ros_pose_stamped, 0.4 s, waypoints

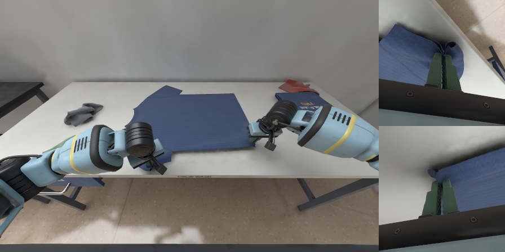R 566 -294 843, 25 1 -97, -1 100 1, 6. L 455 160 841, 21 13 -97, -54 84 0, 4. Base. Head 0 46. Camera 193 0 1316, 70 0 -72, 0 -100 0
right_pose: {position: {x: 0.5656, y: -0.2942, z: 0.8431}, orientation: {x: -0.003, y: 0.992, z: 0.003, w: 0.128}}
right_gripper: {position: 0.0056}
left_pose: {position: {x: 0.4548, y: 0.1598, z: 0.8412}, orientation: {x: -0.280, y: 0.952, z: 0.034, w: 0.119}}
left_gripper: {position: 0.0041}
base: {forward: 0.0000, left: 0.0000, turn_left: 0.000}
head: {pan: 0.001, tilt: 0.798}

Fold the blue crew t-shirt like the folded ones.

right_pose: {position: {x: 0.5329, y: -0.2946, z: 0.8417}, orientation: {x: -0.003, y: 0.992, z: 0.007, w: 0.129}}
right_gripper: {position: 0.0071}
left_pose: {position: {x: 0.4265, y: 0.1598, z: 0.8411}, orientation: {x: -0.275, y: 0.957, z: 0.025, w: 0.092}}
left_gripper: {position: 0.0014}
base: {forward: 0.0001, left: -0.0004, turn_left: 0.000}
head: {pan: 0.001, tilt: 0.799}
